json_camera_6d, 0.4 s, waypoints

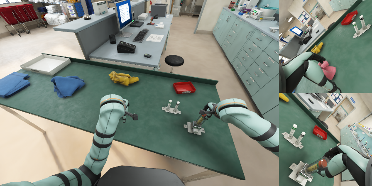R 346 116 545, 1 69 72, 40 -66 63, 28, tips 14 21 104, 18 62 105, 3 61 105. L -71 101 540, 0 69 72, -7 72 -69, 81, tips 13 10 103, 18 -89 104, 3 -89 105. Base. Camera 641, 0 -69 -72
{"right": {"position": [0.346, 0.116, 0.545], "rotation": [-0.915, -0.288, 0.283, 0.403, -0.662, 0.631], "gripper": 0.028, "thumb": [0.014, 0.021, 0.104], "index": [0.018, 0.062, 0.105], "middle": [0.003, 0.061, 0.105]}, "left": {"position": [-0.071, 0.101, 0.540], "rotation": [0.997, 0.052, -0.053, -0.074, 0.720, -0.690], "gripper": 0.081, "thumb": [0.013, 0.010, 0.103], "index": [0.018, -0.089, 0.104], "middle": [0.003, -0.089, 0.105]}, "base": [0.000, 0.000, 0.000]}

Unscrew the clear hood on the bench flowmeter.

{"right": {"position": [0.347, 0.118, 0.545], "rotation": [-0.890, 0.332, -0.314, -0.457, -0.640, 0.618], "gripper": 0.012, "thumb": [0.014, 0.038, 0.100], "index": [0.018, 0.048, 0.102], "middle": [0.003, 0.054, 0.103]}, "left": {"position": [-0.070, 0.101, 0.540], "rotation": [0.997, 0.052, -0.052, -0.074, 0.720, -0.690], "gripper": 0.081, "thumb": [0.013, 0.010, 0.103], "index": [0.018, -0.089, 0.104], "middle": [0.003, -0.089, 0.105]}, "base": [0.000, 0.000, 0.000]}
